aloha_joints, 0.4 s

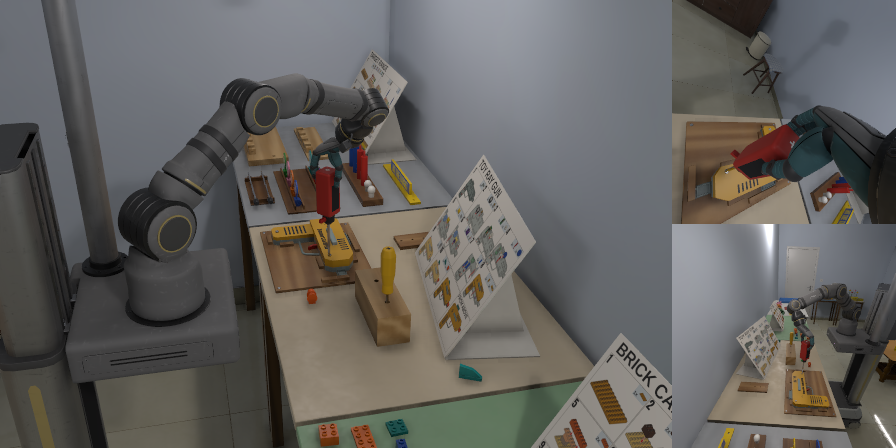R joints -33 46 -1 63 -142 -80 70, 416 348 239, 0 0 -100, -67 74 0, 36, tips 13 13 105, 18 61 105, 4 61 105. Torso joints 583. Base. Camera 146 -1109 901, 17 87 -46, 98 -20 -1
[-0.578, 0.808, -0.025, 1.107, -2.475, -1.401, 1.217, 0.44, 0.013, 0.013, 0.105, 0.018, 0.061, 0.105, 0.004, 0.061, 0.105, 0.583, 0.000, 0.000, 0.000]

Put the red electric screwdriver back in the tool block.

[-0.580, 0.855, -0.018, 1.023, -2.503, -1.480, 1.173, 0.25, 0.013, 0.050, 0.092, 0.018, 0.039, 0.098, 0.005, 0.044, 0.098, 0.583, 0.000, 0.000, 0.000]
